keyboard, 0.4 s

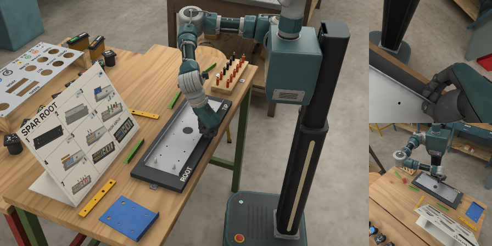R 69 974 1107, -24 96 11, 87 26 -42, 5, tips 15 37 124, 24 57 125, 6 58 124, -10 43 56, -22 42 51. Base. Camera 1013, 0 64 77, 100 0 0

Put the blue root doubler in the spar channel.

> r38 w1 z10 thumb 0 -1 0 index 0 2 0 middle 0 0 1 ring 0 -1 4 little 0 -2 7
